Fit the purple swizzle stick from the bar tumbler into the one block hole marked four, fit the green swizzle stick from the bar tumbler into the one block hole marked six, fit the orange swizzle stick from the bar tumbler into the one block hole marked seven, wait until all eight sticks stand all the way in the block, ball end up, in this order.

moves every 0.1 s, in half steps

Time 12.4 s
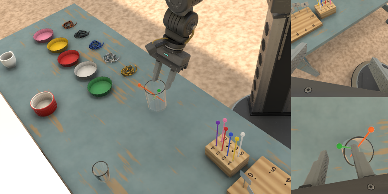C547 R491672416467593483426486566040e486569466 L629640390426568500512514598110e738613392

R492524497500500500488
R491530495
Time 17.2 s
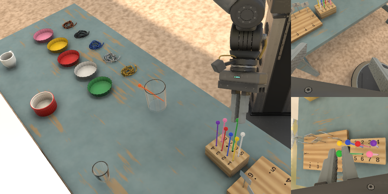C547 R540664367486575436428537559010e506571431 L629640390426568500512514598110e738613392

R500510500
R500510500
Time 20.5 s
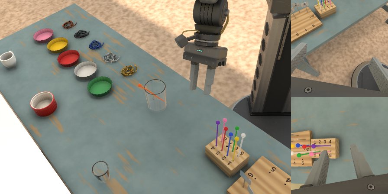C547 R516659395482587454428521567039e487571462 L629640390426568500512514598110e738613392

R405500573528500504500
R403506572526500503500
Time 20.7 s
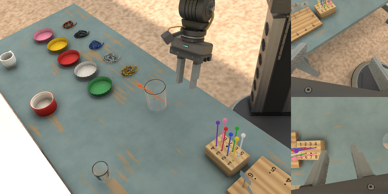C547 R507659402482591462428514568039e482575471 L629640390426568500512514598110e738613392

R403510569525502504500e480522568
R401516568526502505500e492496555
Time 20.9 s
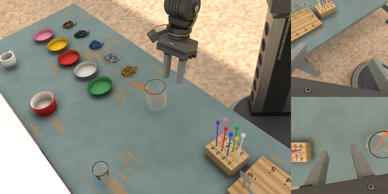C547 R497660409481593470428508569039e479579478 L629640390426568500512514598110e738613392

R404520564526502505500e505474539
R406532561525502504500e503482528
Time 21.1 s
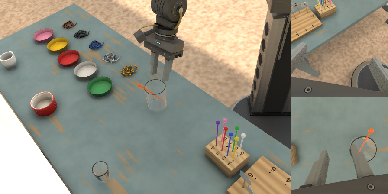C547 R488662415480595478428501570039e480577483 L629640390426568500512514598110e738613392

R410542554522502504500
R433546537515502504500
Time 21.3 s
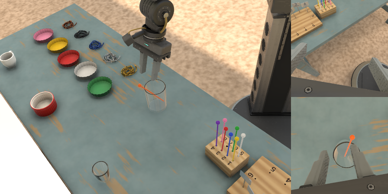C547 R479666421478597486429495570039e479577485 L630640390426567500512514598110e738613392

R458542518508500503500
R481526508503500502500
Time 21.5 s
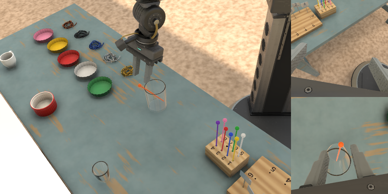C547 R474670423478597489429492570039e479579485 L629640390426568500512514598110e738613392

hold
hold
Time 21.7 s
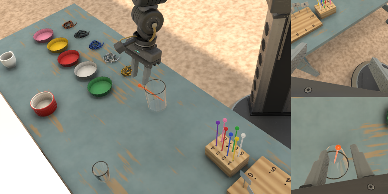C547 R473672423477597489429491570039e478580485 L629640390426568500512514598110e738613392

hold
hold
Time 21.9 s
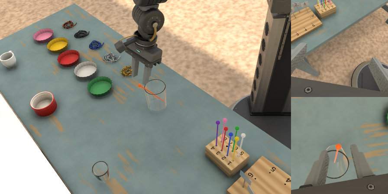C547 R474671423477597489429491570039e478580485 L629640390426568500512514598110e738613392

R498512496500500500494
R497522495502498501489
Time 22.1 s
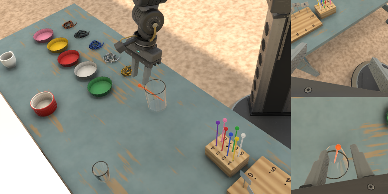C547 R473672423477597489429491570039e478580485 L629640390426568500512514598110e738613392

R497528495
R495528496504498501500
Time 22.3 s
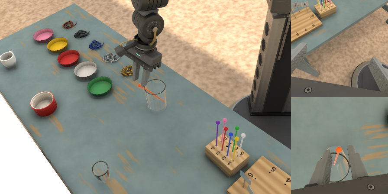C547 R473675423477597490429490569028e478581483 L629640390426568500512514598110e738613392

R495524496
R495516496
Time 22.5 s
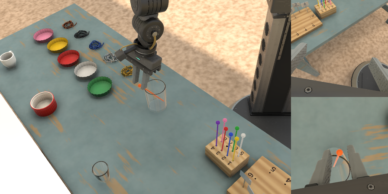C547 R473678422477597491428489569028e478582481 L629640390426568500512514598110e738613392

R498508499
hold
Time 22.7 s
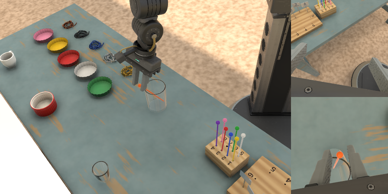C547 R472679422477597491428489569028e478582480 L629640390426568500512514598110e738613392

hold
R500498500500500500472
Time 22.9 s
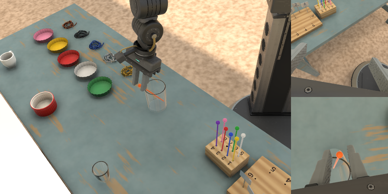C547 R472679422477597491428489569028e478583481 L629640390426568500512514598110e738613392

hold
hold
